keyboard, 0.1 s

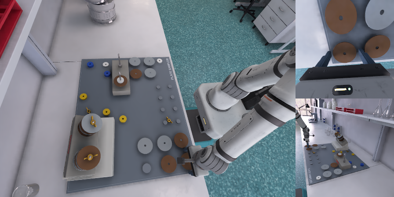R 266 681 22, 0 100 1, -13 -1 99, 89. Base. Camera 710, 9 89 45, 99 -10 0

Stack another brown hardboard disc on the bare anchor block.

-
